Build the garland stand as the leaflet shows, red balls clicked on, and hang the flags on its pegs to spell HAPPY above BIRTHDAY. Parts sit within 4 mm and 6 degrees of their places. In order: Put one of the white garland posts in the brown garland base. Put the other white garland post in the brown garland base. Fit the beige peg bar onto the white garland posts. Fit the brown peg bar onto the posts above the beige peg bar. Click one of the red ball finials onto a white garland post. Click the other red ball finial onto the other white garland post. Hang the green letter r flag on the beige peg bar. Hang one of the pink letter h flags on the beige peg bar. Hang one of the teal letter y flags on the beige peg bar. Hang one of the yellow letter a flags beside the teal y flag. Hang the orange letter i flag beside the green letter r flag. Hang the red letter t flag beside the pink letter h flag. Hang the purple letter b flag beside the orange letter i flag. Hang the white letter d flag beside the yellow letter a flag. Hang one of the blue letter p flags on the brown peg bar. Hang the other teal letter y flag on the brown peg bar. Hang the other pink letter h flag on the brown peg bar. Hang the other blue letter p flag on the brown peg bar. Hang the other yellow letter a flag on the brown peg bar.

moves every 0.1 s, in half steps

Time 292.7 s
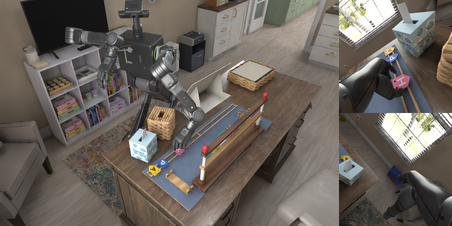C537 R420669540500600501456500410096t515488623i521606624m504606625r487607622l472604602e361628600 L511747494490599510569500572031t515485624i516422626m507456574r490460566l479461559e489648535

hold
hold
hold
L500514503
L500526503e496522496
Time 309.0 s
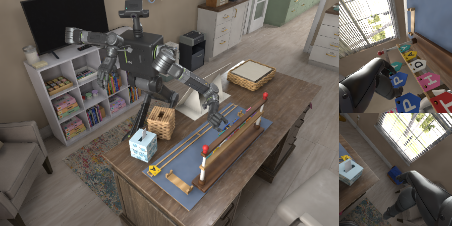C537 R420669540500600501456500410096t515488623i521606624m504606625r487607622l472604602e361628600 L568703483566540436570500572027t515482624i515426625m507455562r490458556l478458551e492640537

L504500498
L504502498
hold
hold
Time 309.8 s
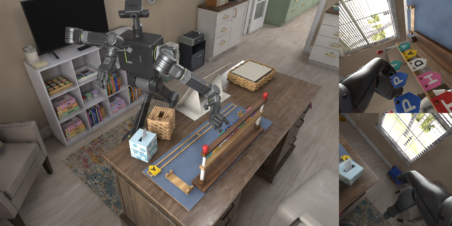C537 R420669540500600501456500410096t515488623i521606624m504606625r487607622l472604602e361628600 L570704481566540436570500572027t515482624i515426625m507455562r490458556l478458551e494641537

L508502494
L508502494
L507504495
hold
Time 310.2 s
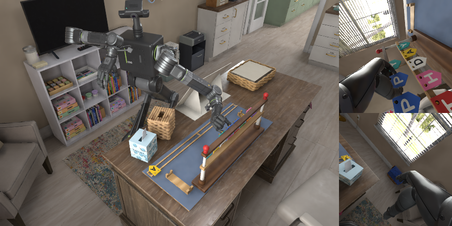C537 R420669540500600501456500410096t515488623i521606624m504606625r487607622l472604602e361628600 L572704480566540436570500572027t515482624i515426625m507455562r490458556l478458551e495642536

hold
hold
Lt500494499i501506499
Lt499500500i500501500
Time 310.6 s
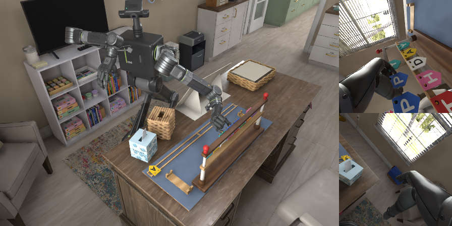C537 R420669540500600501456500410096t515488623i521606624m504606625r487607622l472604602e361628600 L572704480566540436570500572027t515482624i515425625m507455562r490458556l478458551e495642536

Lt500501500i500499500
Lt500501500i500498500
Lt500502500i500498500
hold
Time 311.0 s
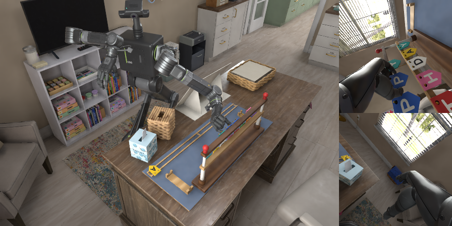C537 R420669540500600501456500410096t515488623i521606624m504606625r487607622l472604602e361628600 L572704480566540436570500572031t515484624i515423625m507455562r490458556l478458551e495642536

L491500510
L475498524t501500500i500499500m500501504r500501502l501502502
L450504525506500505500t500499500m500501506r500503503l501502503
L423516513513500515500m500500506r500501506l500502505
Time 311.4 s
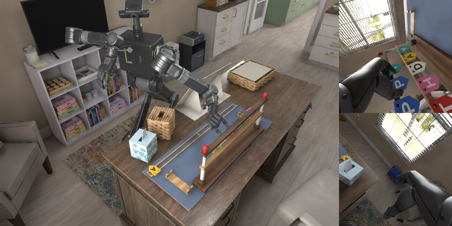C537 R421668540500600501456500410096t515488623i521606624m504606625r487607622l472604602e361628600 L565705483565544437570500572031t515484624i515422625m507456567r490460559l479460553e491640537

L404530495522500523500t499500500m500500506r500501504e446462521
L396542480530500530500m500500505r500500503
L393548469531500534500m499501504r500500502l501500502
L391550465533500535500r500500502
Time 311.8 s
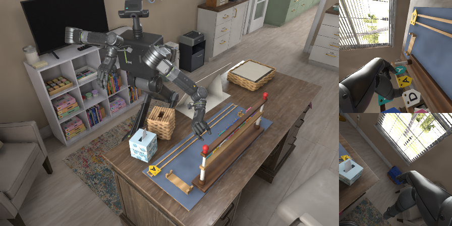C537 R420669540500600501456500410096t515488623i521606624m504606625r487607622l472604602e361628600 L545714480554565447570500571030t515484624i515422625m506456573r490460562l478461556e481635541

L392550463534500534500r500500502l500500502
L394548465534500534500m500500501r500500502l500500502
L392548466533500535500r500500502
L391550465533498535500
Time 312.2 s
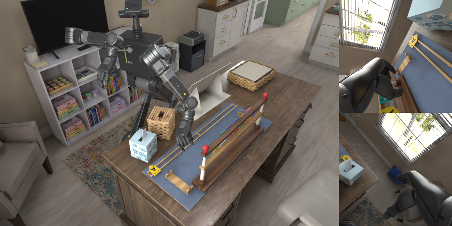C537 R420668540500600501456500410096t515488623i521606624m504606625r487607622l472604602e362628600 L519726472533589469570499572030t514484624i515422625m506457574r490460565l478461559e479633542

L394552465531498534500
L394552465531500534500
L394552465533500535500
L398552466531498534500
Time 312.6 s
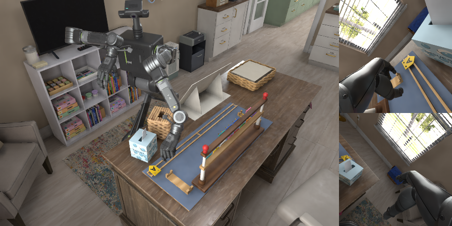C537 R420669540500600501456500410096t515488623i521606624m504606625r487607622l472604602e361628600 L496738464510599492570499572030t514485624i515422625m506457574r490460566l478461559e481643538

L411546470527498530500e496582483
L427538476521498525500e490584488
L441528484516500521500e497572492
L456522489512500517500e505556494
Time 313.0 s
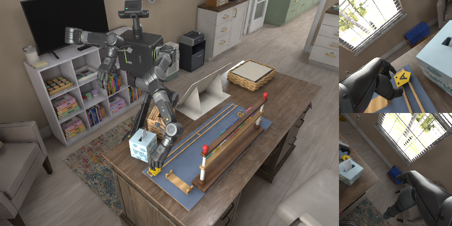C537 R420669540500600501456500410096t515488623i521606624m504606625r487607622l472604602e361628600 L482745460495600507569499572030t514485624i515422625m506457574r490460566l478461559e480660535

L471512493506500511500e507532498
L487508499
hold
hold
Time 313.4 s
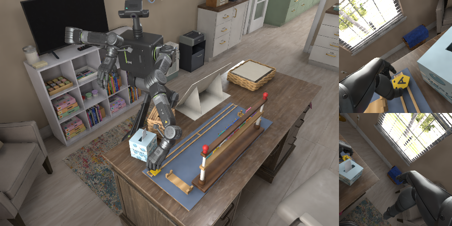C537 R420668540500600501456500410096t515488623i521606624m504606625r487607622l472604602e361628600 L478747459490599510569500572030t514485624i515422625m506457574r490460566l478461559e481665535

L499512501
L499522501
L500528503
L501526501
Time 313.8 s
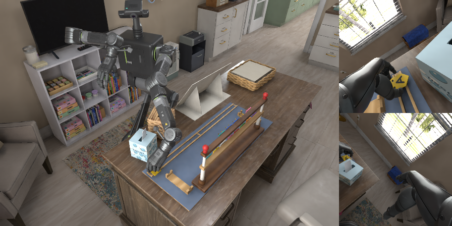C537 R420669540500600501456500410096t515488623i521606624m504606625r487607622l472604602e361628600 L478751459490599510569500572030t514485624i515422625m506457574r490460566l478461559e482668535

L502522504e497520500
L502516504e493516502
L502510507
L505504507
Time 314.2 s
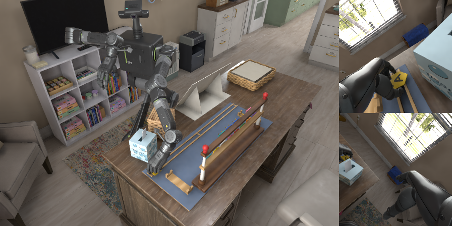C537 R420669540500600501456500410096t515488623i521606624m504606625r487607622l472604602e361628600 L478754460490599509569500572031t514485624i515422625m506457574r490460566l478461559e481672535

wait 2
Lt501500500
L500502503i501501500
Lt500497500i500503500
Lt500495500i500505500
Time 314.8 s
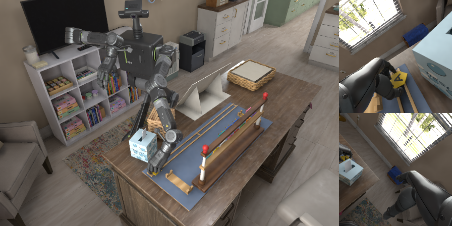C537 R420669540500600501456500410096t515488623i521606624m504606625r487607622l472604602e362628600 L479754460490599509569501572029t515483624i515421625m506457574r490460566l478461559e481672535

hold
Lt500496500i500505500
Lt500498500i501503500
Lt500494499i501508499m500500498r500500499l500500499
Lt501490498i502512498m500500497r500500497l501500497
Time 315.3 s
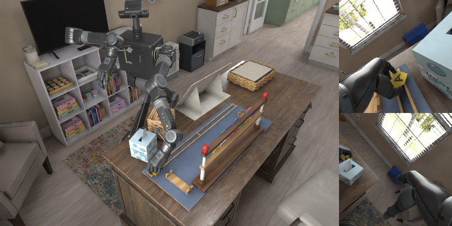C537 R420669540500600501456500410096t515488623i521606624m504606625r487607622l472604602e362628600 L479754460490599509569501572026t515480624i515423625m506457573r490460565l478461559e481672535

Li501512498m500500497
L499498504t501489498i501513498m500500497r500500497l501499497
L502482504m500500497r500500497
L507460507500500497500m500500497l500500498
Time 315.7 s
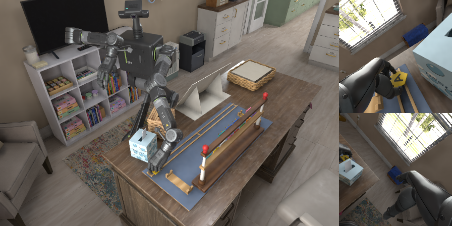C537 R420669540500600501456500410096t515488623i521606624m504606625r487607622l472604602e362628600 L479751460490599509569500572025t515480624i515424625m506457569r490460561l479460555e481670535

L530444517493500490500m500500497r500500497l500500498
L557438533485500484500
L582442543479500478500m500500497r500499497l500499498
L597452551476500475500
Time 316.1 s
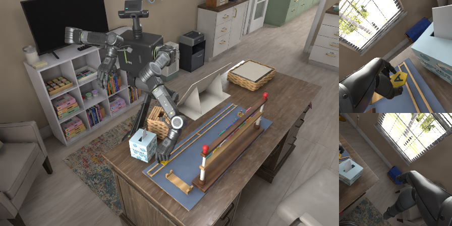C537 R420668540500600501456500410096t515488623i521606624m504606625r487607622l472604602e361628600 L490741465500600500569500572025t515480624i515424625m506456566r490460558l479460553e475655537

L605458554475500471500m501500497l500499498
L605460554475500471500m500499498r499499499
L604460555475500471500
L606460557475500471500
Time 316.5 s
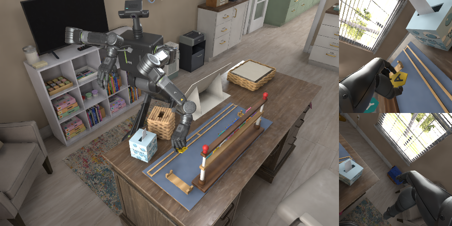C537 R420669540500600501456500410096t515488623i521606624m504606625r487607622l472604602e362628600 L516731477522595479569500572025t515480624i515424625m506456563r490459557l478459551e473645540

L607458555475500471500m500499499r500498499
L605460554476500473500
L605462554476500473500
L604464552475500471500
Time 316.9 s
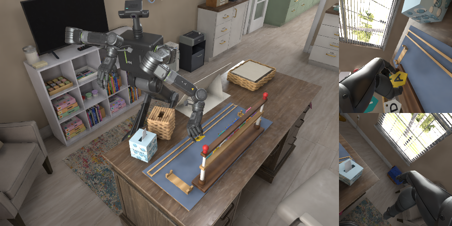C537 R420668540500600501456500410096t515488623i521606624m504606625r487607622l472604602e362628600 L540721487540583462569500572026t515480624i515424625m506455562r490457556l478459551e476641540

L605462554475500471500
L603462554475502471500
L605462554475500471500
L605464554475500471500
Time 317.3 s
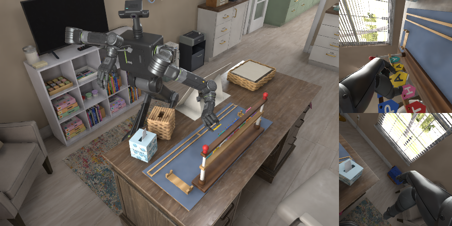C537 R420669540500600501456500410096t515488623i521606624m504606625r487607622l472604602e361628600 L563712497555565448569499572026t515480624i515424625m506455562r490457556l478459551e487643537

L604466552475500474500
L595468547476500475500
L579472541481500480500
L561478532485500484500e560492506
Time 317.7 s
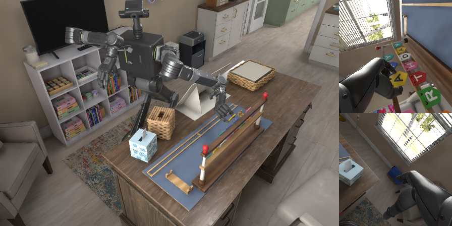C537 R421668540500600501456500410096t515488623i521606624m504606625r487607622l472604602e361628600 L580706505563549440569500572026t515480624i515424625m506455562r490457556l478459551e503647535

L548482525488500486500e559476513
L535488518490500491500e550466516
L520494513494500495500e529480510
Le507490504
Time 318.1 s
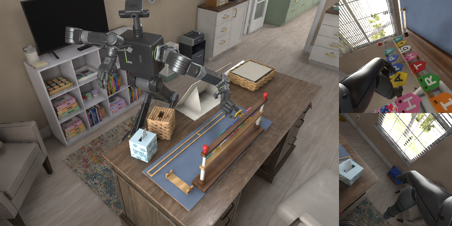C537 R421668540500600500456500410096t515488623i521606624m504606625r487607622l472604602e361628600 L589703509566539436569500572026t515480624i515424625m506455562r490457556l478459551e513642538

hold
hold
L501500501499500499500
L506502503
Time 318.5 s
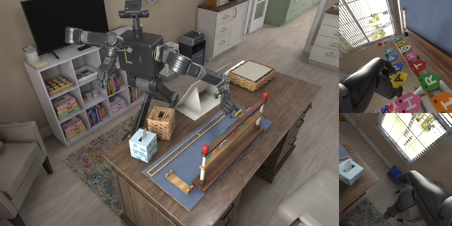C537 R420669540500600501456500410096t515488623i521606624m504606625r487607622l472604602e361628600 L589703509567539436569499572026t515480624i515424625m506455562r490457556l478459551e513642538

L506502503499500499500
L504502501
L503502500
L501502499
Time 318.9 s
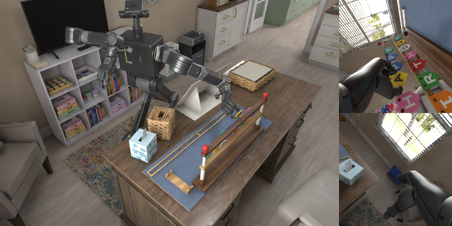C537 R421668540500600501456500410096t515488623i521606624m504606625r487607622l472604602e361628600 L590703508567538436569499572026t515480624i515424625m506455562r490457556l478459551e514643538

L501502499
L503502500
L503502500
L504500498
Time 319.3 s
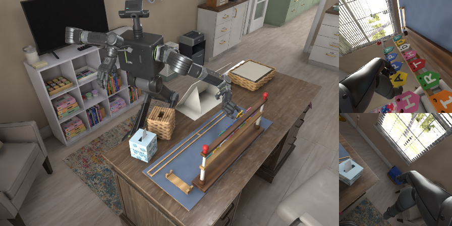C537 R420668540500600501456500410096t515488623i521606624m504606625r487607622l472604602e361628600 L591703508567538436569499572026t515480624i515424625m506455562r490457556l478459551e515643538

L503500497
L504502498
hold
hold
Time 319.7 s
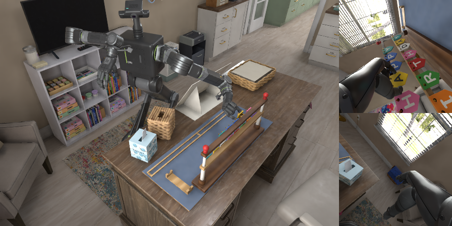C537 R420668540500600501456500410096t515488623i521606624m504606625r487607622l472604602e361628600 L592703507567538436569499572026t515480624i515424625m506455562r490457556l478459551e515644538

hold
L494500503
L493498505
L492498503
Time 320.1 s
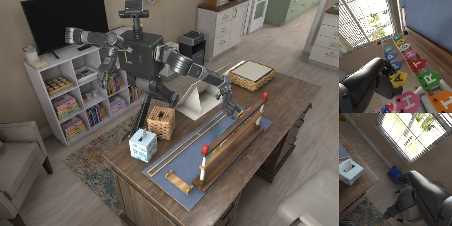C537 R420668540500600501456500410096t515488623i521606624m504606625r487607622l472604602e361628600 L591703507567538436569499572026t515480624i515424625m506455562r490457556l478459551e515643538

L493500502
hold
L500502500
L501502499
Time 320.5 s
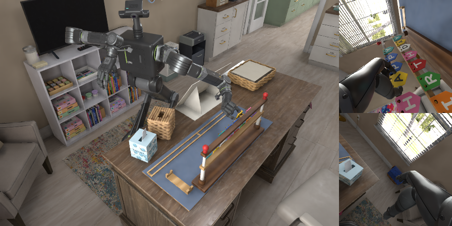C537 R420668540500600501456500410096t515488623i521606624m504606625r487607622l472604602e361628600 L591703507567538436569499572026t515480624i515424625m506455562r490457556l478459551e514643538

L501502499
L501502499
L503502500
hold
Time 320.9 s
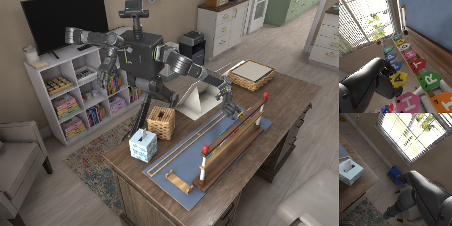C537 R420668540500600501456500410096t515488623i521606624m504606625r487607622l472604602e361628600 L591703506567538436569499572026t515480624i515424625m506455562r490457556l478459551e515644538

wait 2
L500500500
L501500499
L503502500
L503502500
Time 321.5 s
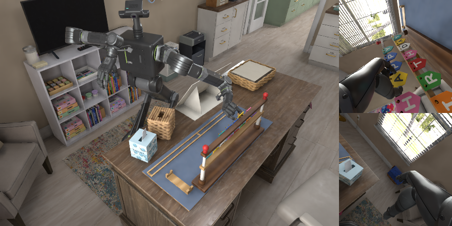C537 R420669540500600501456500410096t515488623i521606624m504606625r487607622l472604602e361628600 L592703506567538436569499572026t515480624i515424625m506455562r490457556l478459551e515644538

hold
hold
hold
L501502499
L505502494
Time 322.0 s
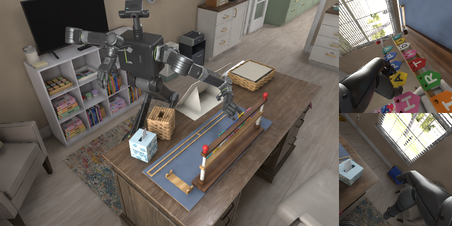C537 R420668540500600501456500410096t515488623i521606624m504606625r487607622l472604602e361628600 L592704505567538436569499572026t515480624i515424625m506455562r490457556l478459551e515644538

L508504494
L508504494
L507502495
L504502496
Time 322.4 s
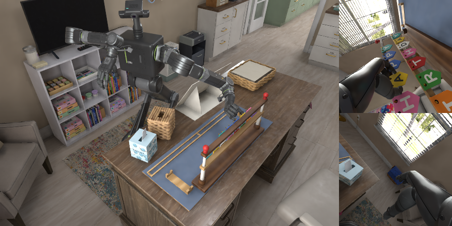C537 R420668540500600501456500410096t515488623i521606624m504606625r487607622l472604602e361628600 L594704503567538436569499572026t515480624i515424625m506455562r490457556l478459551e517645538

L501502499
hold
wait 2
Lt500494499i500506499
Lt501500500i500501500
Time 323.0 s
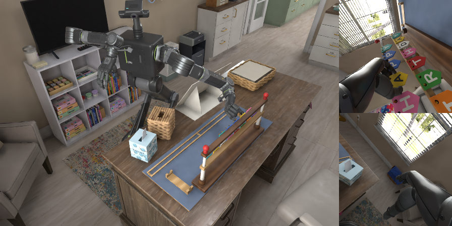C537 R420668540500600501456500410096t515488623i521606624m504606625r487607622l472604602e361628600 L594704503567538436569499572026t515480624i515424625m506455562r490457556l478459551e517645538

Lt500501500i500499500
Lt500501500i500498500
Lt500501500
Lt500501500
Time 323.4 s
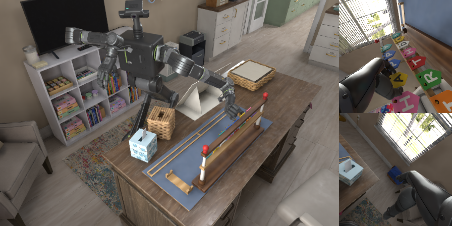C537 R420668540500600501456500410096t515488623i521606624m504606625r487607622l472604602e361628600 L594704503567538436569499572029t515482624i514422625m506455562r490457556l478459551e517645538

L492500509
L481498521
L463504520499500499500t500502500m500501504r500501502l500501502
L442514512497500497500m500501506r500501504l500502505
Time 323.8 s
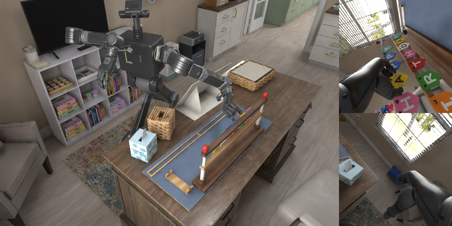C537 R421668540500600501456500410096t515488623i521606624m504606625r487607622l472604602e361628600 L592704505567538436569499572030t515483624i514422625m506455562r490457556l478459551e515644538

L432528489496500496500m500500506r500503505l500501504e469476501
L430542460494502495500m500500506r500502506e472478501
L434550442494502495500m500500505r500500504l501500502
L437552439494502495500m500501504r500499503
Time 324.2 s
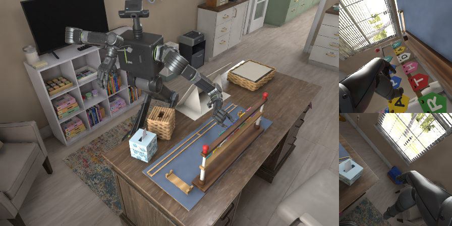C537 R420669540500600501456500410096t515488623i521606624m504606625r487607622l472604602e361628600 L577712499568533434570500572031t515484624i514422625m506456571r490460563l478460556e508643537

L443546444494502495500m500501503r500500502l500500502
L451538455496502496500l500500502e486504498
L463528469497500497500r500500501e509484505
L477518481496500499500r500500501e524474509
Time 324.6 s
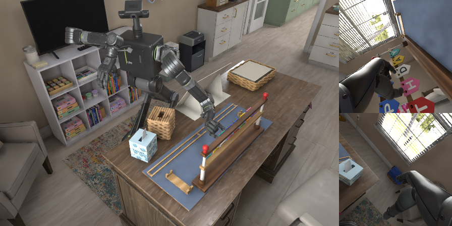C537 R420669540500600501456500410096t515488623i521606624m504606625r487607622l472604602e361628600 L566720488568528433570500571030t515484624i514422625m506457574r490460565l478460558e505645536

L485510489l500500501e520480508
hold
L497502500
Ll501501501
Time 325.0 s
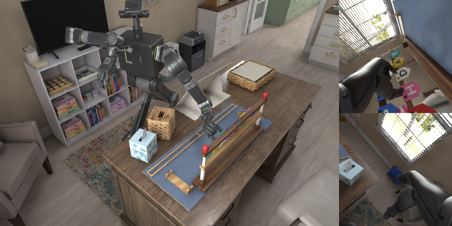C537 R421669540500600501456500410096t515488623i521606624m504606625r487607622l472604602e361628600 L565721487568527432570501571030t515484624i514422625m506457574r490460566l478460559e507643537

hold
L503500500
L508502494
L512504490
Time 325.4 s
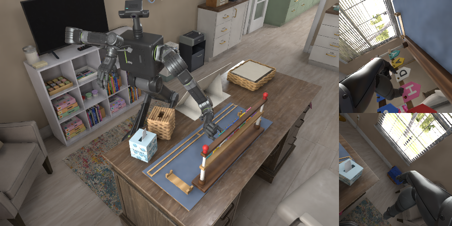C537 R420669540500600501456500410096t515488623i521606624m504606625r487607622l472604602e361628600 L565721486568527432570501571030t515484624i514422625m506457574r490460566l479461560e508644537

L512504490
L510502493
L506502497
hold
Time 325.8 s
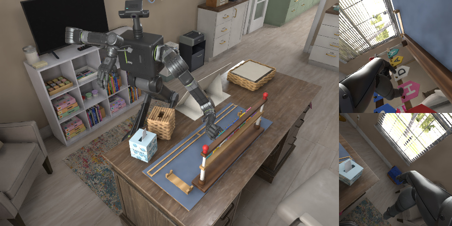C537 R420669540500600501456500410096t515488623i521606624m504606625r487607622l472604602e361628600 L568722484568528432570501571030t515484624i514422625m506457574r490460566l479461560e509645536

hold
hold
L503500497500498500500
L507500493500494500500e509486505
L508500491
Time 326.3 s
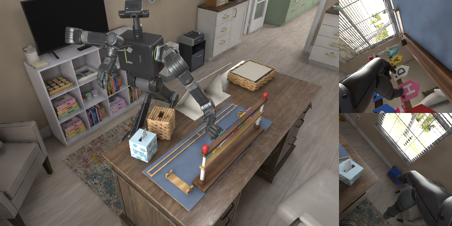C537 R420669540500600501456500410096t515488623i521606624m504606625r487607622l472604602e361628600 L569722483570528434569500572030t515484624i514422625m506457574r490460566l479461560e510644537

L508500494
L507500495
L506500497
L504500498i501500500
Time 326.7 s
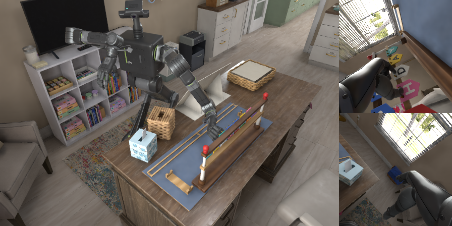C537 R420669540500600501456500410096t515488623i521606624m504606625r487607622l472604602e361628600 L570722481570528434568500573030t515484624i514422625m506457574r490460566l479461560e511644537

L503500500
hold
hold
L500502503
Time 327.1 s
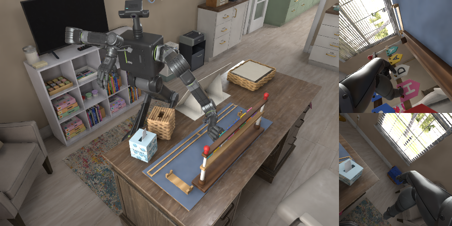C537 R420669540500600501456500410096t515488623i521606624m504606625r487607622l472604602e361628600 L570722481570528434569501573030t515484624i515421625m506457574r490460566l479461560e511645537

L499502504
L496502504i500500501
L492500509
L482496519
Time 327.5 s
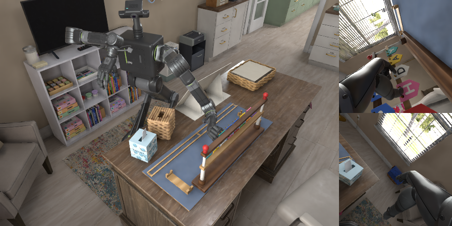C537 R421669540500600501456500410096t515488623i521606624m504606625r487607622l472604602e361628600 L570722482570528434568500573031t515484624i515421626m506457574r490460566l479461560e511644537

L472490531501500501500e492466509
L471474546509502508500i500500499
L476458562516502518500
L483446571521502525500
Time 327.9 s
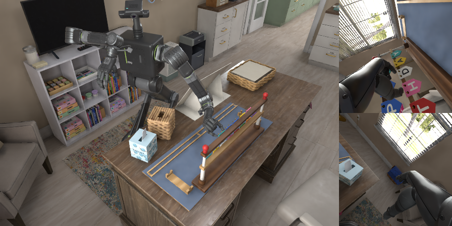C537 R420669540500600501456500410096t515488623i521606624m504606625r487607622l472604602e361628600 L564716492566539436569500572030t515484624i515422625m506457574r490460566l479461560e508635540

L489444571524502527500
L494450563524502525500
L496460551519502520500
L496472537513500515500
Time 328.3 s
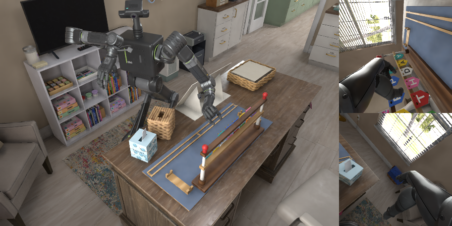C537 R420668540500600501456500410096t515488623i521606624m504606625r487607622l472604602e361628600 L562708504558556442570501571031t515484624i515421625m506457574r490460566l479461560e507619548

L497482524510500509500
L499492513
L500498506
hold
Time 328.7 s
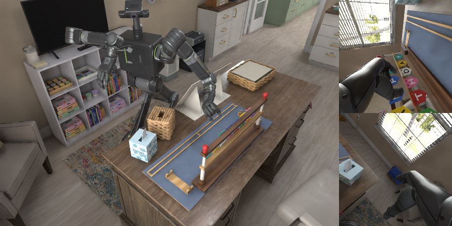C537 R420669540500600501456500410096t515488623i521606624m504606625r487607622l472604602e361628600 L562705507556561444570501571031t515484624i515421625m506457574r490460566l479461560e506616550

hold
hold
hold
hold
